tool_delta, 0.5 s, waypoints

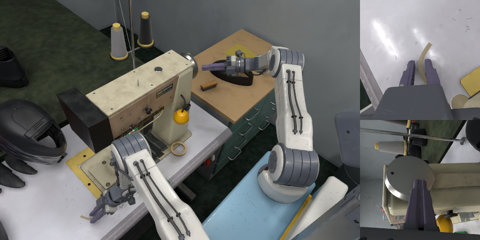R 173 741 964, -96 26 12, 26 97 -4, 0. L -252 1075 406, -57 80 -19, -31 0 95, 18. Camera 1850, 6 75 66, 100 -8 0

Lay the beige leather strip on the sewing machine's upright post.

R500500500500500500501 L509500487500500500492
